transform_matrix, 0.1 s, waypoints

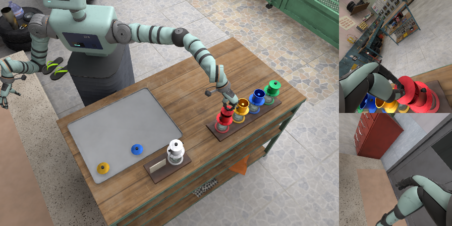R 425 -366 794, 0 0 -100, 94 -33 0, 81, tips 13 -10 103, 18 89 104, 3 90 105. L 448 788 944, 0 0 -100, -36 -93 0, 4, tips 13 -26 104, 14 -47 105, 5 -38 53. Base. Camera 1207 591 1961, -57 -6 -82, -12 99 0
right matrix: 0.333 0.943 -0.002 0.425 0.943 -0.333 0.002 -0.366 0.001 -0.003 -1.000 0.794; gripper: 0.081; thumb: 0.013 -0.010 0.103; index: 0.018 0.089 0.104; middle: 0.003 0.090 0.105
left matrix: 0.932 -0.364 0.003 0.448 -0.364 -0.932 -0.003 0.788 0.004 0.002 -1.000 0.944; gripper: 0.004; thumb: 0.013 -0.026 0.104; index: 0.014 -0.047 0.105; middle: 0.005 -0.038 0.053
base: 0.000 0.000 0.000

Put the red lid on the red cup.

right matrix: 0.332 0.943 0.001 0.425 0.943 -0.332 0.002 -0.367 0.002 0.000 -1.000 0.794
left matrix: 0.932 -0.364 0.003 0.447 -0.364 -0.932 -0.003 0.787 0.004 0.002 -1.000 0.937; gripper: 0.000; thumb: 0.016 -0.037 0.101; index: 0.015 -0.037 0.102; middle: 0.005 -0.037 0.054
base: 0.000 -0.001 0.000
